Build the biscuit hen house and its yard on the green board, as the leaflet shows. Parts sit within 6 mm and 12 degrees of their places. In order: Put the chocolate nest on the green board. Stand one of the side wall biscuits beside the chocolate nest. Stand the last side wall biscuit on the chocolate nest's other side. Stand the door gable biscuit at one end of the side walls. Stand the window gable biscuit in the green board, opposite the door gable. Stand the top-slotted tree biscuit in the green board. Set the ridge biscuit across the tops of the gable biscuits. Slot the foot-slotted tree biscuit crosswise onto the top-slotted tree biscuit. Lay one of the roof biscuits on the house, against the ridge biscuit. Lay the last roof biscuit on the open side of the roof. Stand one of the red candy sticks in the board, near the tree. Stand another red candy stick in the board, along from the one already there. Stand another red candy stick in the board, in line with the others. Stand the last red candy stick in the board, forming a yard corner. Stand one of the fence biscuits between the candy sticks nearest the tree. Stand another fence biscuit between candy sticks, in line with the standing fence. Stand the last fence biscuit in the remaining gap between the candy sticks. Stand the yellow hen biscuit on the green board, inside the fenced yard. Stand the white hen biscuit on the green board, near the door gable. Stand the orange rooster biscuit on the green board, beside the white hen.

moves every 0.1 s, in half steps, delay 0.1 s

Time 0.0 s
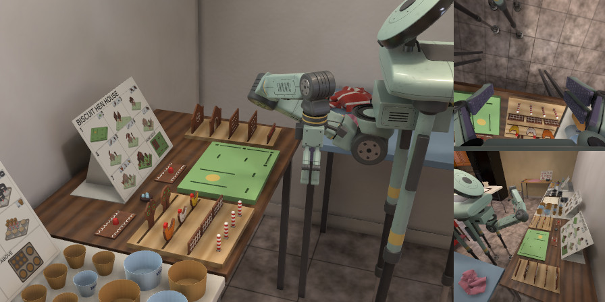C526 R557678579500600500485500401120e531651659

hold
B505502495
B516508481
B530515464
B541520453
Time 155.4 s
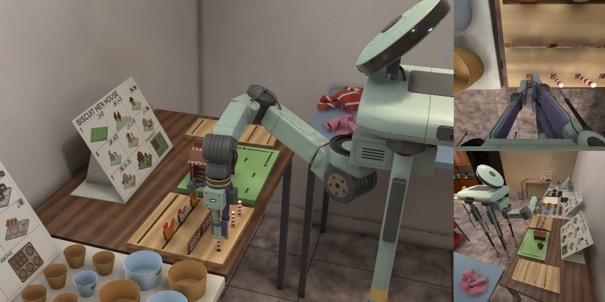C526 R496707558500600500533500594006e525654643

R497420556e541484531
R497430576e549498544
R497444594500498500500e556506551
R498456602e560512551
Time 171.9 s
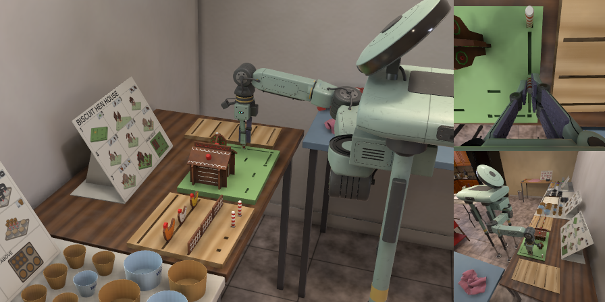C526 R516716710501600500530500596007e597667673

hold
hold
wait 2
R500474500500500500532
R500446498
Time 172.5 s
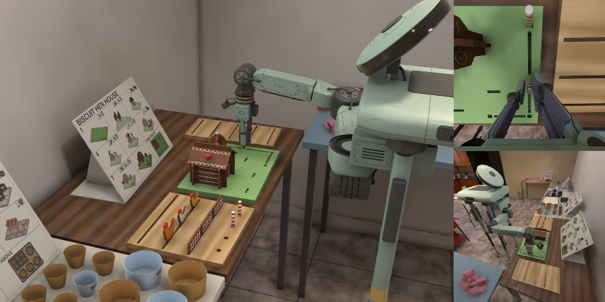C526 R516716710501600500530500596014e597666673

R499420492
R498408482
R497410457
R496422433
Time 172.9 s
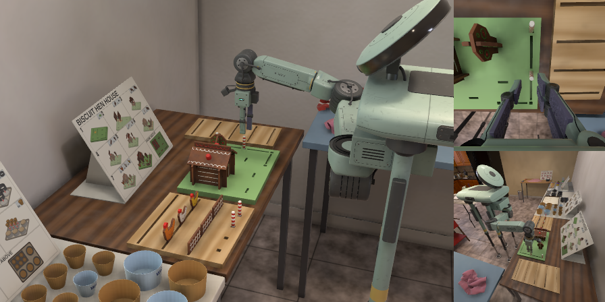C526 R516698707500600500530500596038e596657670

R494442413
R492462400
R490476394498502500500
R491486392e506494497
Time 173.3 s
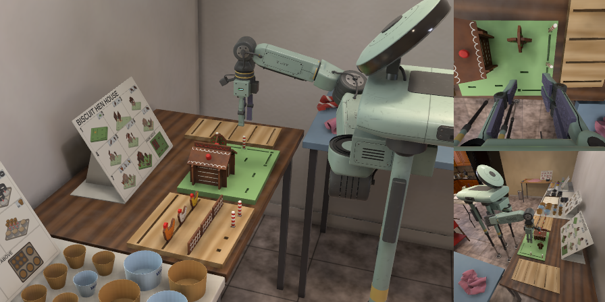C526 R514687688500600501530499596046e599650667

R491492390
R491496388e496498500
R491498390e488502503
R491500392498502500500e482498502
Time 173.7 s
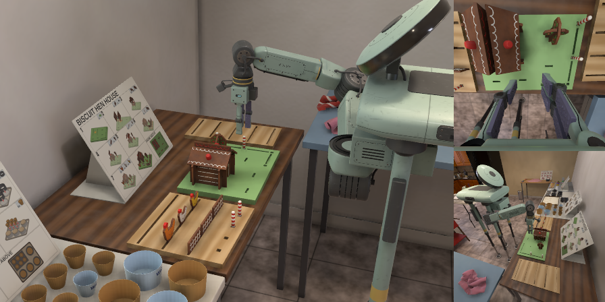C526 R512685664500600501530499595046e598650667

R491502390e475498503
R492504392e467500504
R491508388e459502505
R489510388e456492499
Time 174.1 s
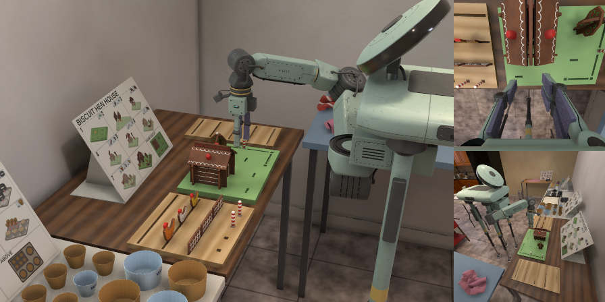C526 R510685641500600501531499595046e592649667

R489514390
R492514394498502500500e451480490
R492516392e432500496
R491520390e420508497
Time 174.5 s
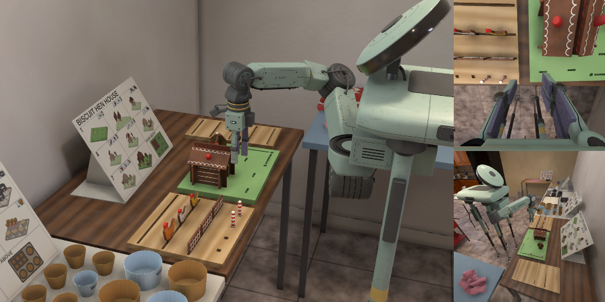C526 R508688618500600501532499595046e580646665

R491526392e410516493
R490532396498502500500e411510488
R491546406e407526487
R493558419e417528486
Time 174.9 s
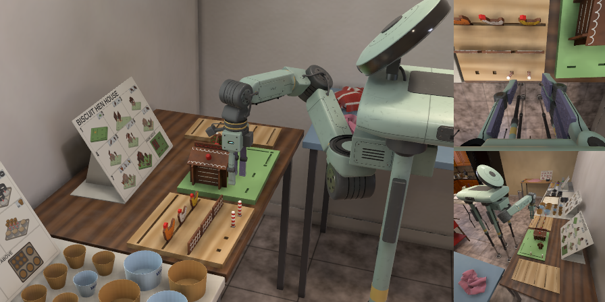C526 R506694595501600501533499594046e560648663

R494564445
R497556471
R499532490
R500510498
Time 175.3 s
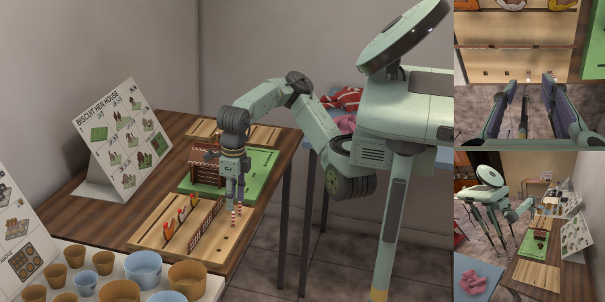C526 R505707585501600501533499594046e552652661

hold
hold
R500524500
R500546500
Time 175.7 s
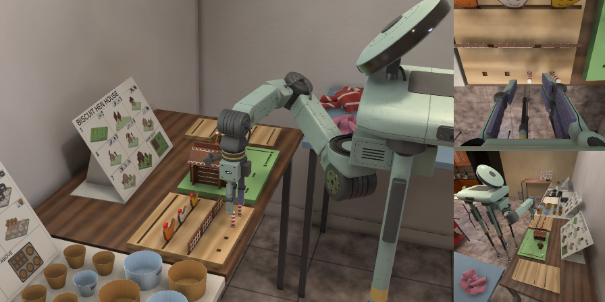C526 R505707585500600500533500594046e552652662

R500546500
R500534502500500502500
R502518500
hold
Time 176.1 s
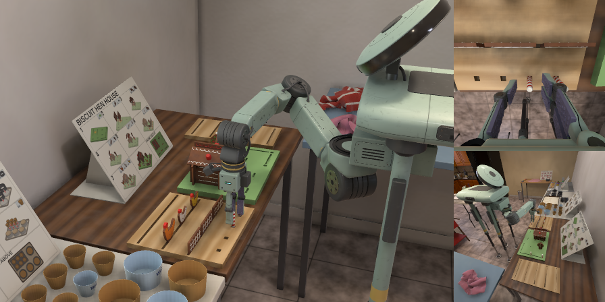C526 R505716585500600500533500594046e552655663

hold
R500500500500500500462
hold
hold
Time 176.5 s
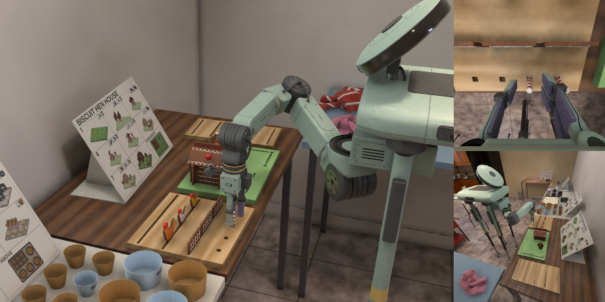C526 R506717585500600500533500594042e552655663

hold
hold
hold
hold
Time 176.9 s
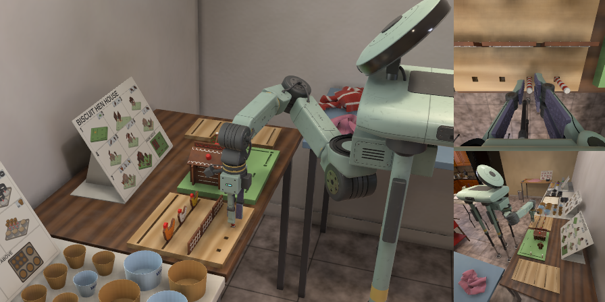C526 R506717585500600500533500594009e552655663

hold
R500500500500500500497
hold
hold
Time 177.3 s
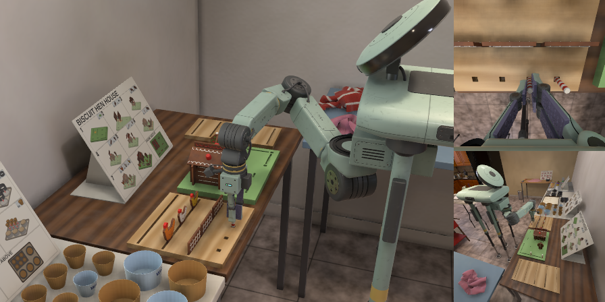C526 R506717585500600500533500594008e552655663

hold
hold
R500478500
R500456502
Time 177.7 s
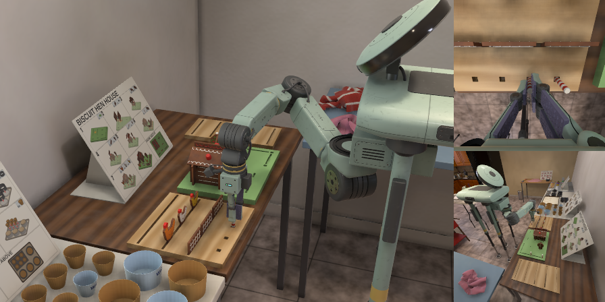C526 R506716585500600500533500594006e552654663

R503432512
R507420527e530486505
R514422550
R522434571
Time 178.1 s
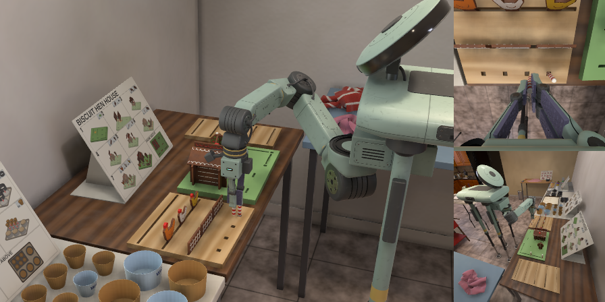C526 R507701589499600500533500594006e559652664

R528454588
R529472596
R531486600500498498500e590522523
R530492602e597512513
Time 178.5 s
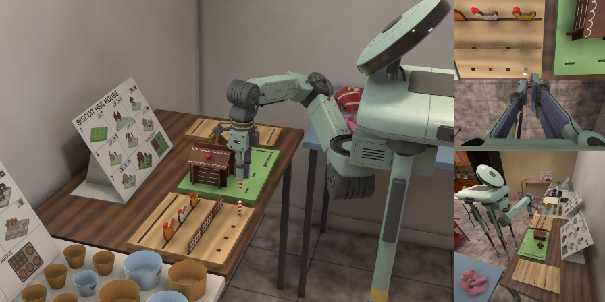C526 R512692607499600499533501594006e577656670

R532496602e602502504
R531500600e599496496
R531502600e596486485
R531504600502498500500e580500487
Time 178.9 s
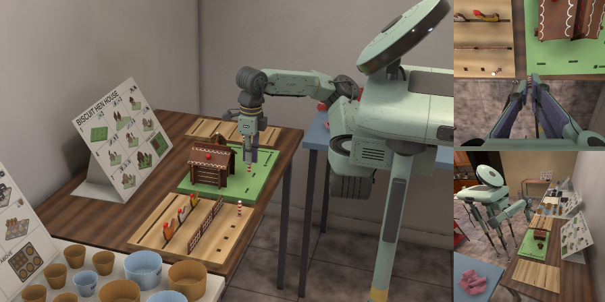C526 R519691629500600499532501595006e599656669

R531506600e570504486
R529508598e562498483
R531510600e554506486
R531512598502498498500e546494481
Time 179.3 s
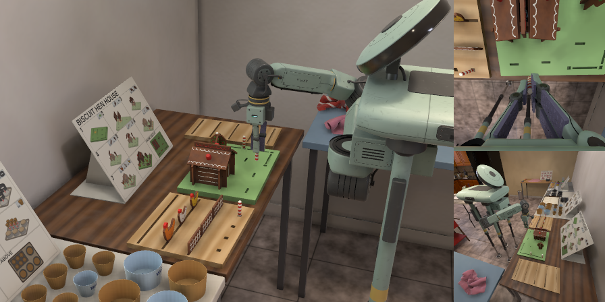C526 R526693651500600499531501595006e613657666

R531516600e540498485
R529516598e529516495
R529520600e522518499
R529522600e521494488
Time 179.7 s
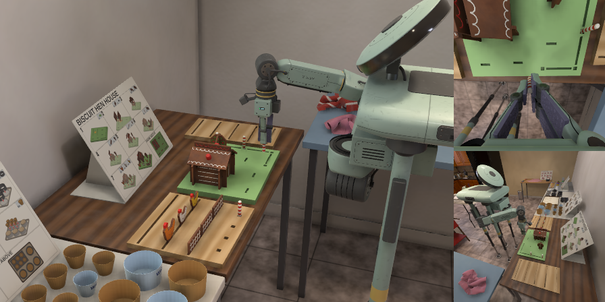C526 R532695670500600499530501595006e619658664

R529524598e517494490
R529528596502498500500e508512501
R526540590
R521550575
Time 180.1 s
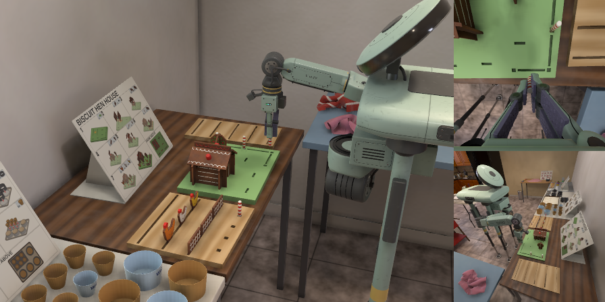C526 R539701691500600499530501595006e622659663

R511552548
R503546523
R500526504
hold
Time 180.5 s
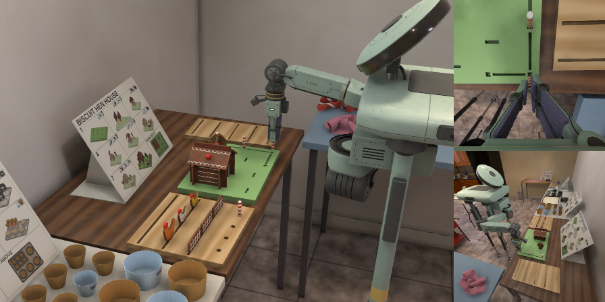C526 R542712702500600499530500596006e623666665

hold
R498500500
hold
hold
R498504500
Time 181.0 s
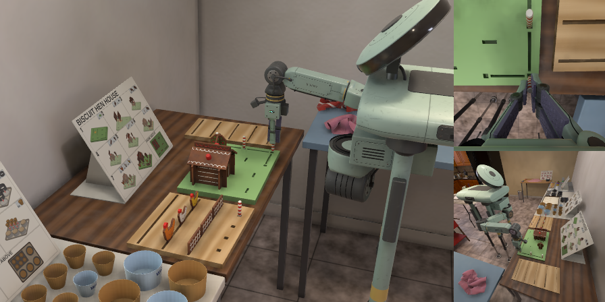C526 R542712702500600500530500596006e623666665

R494506501498500502500
hold
R498504500
R500506500
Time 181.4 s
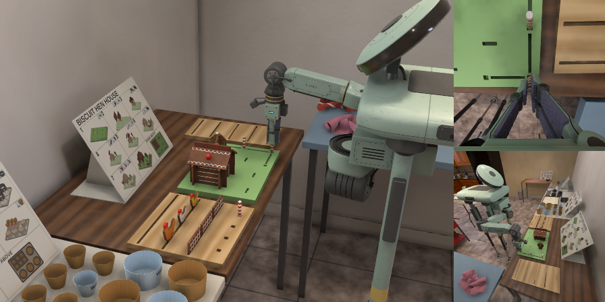C526 R541713702500600499530501596006e622667666

R500510500
R500510500
R500512500
R500510500
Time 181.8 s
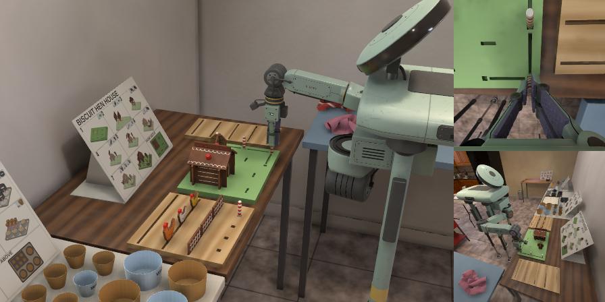C526 R541715702500600499530501595006e623668666

R500506500
hold
R500502500
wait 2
R500502500500500500508
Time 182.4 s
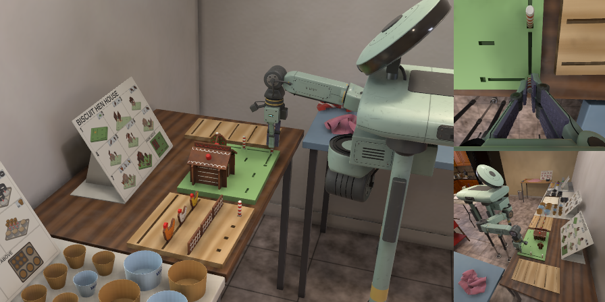C526 R541716702499600499530501595006e623668666

hold
hold
hold
hold
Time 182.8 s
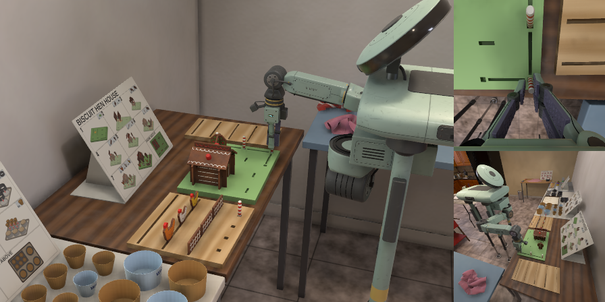C526 R541716702499600499530501595014e623668666

hold
hold
hold
hold
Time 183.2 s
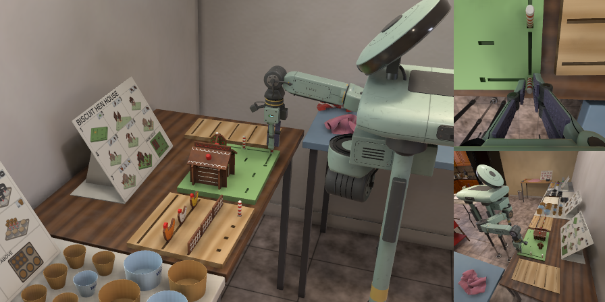C526 R541716702499600499530501595014e623668666

hold
R500474500500500500532
R500444498
R497418492
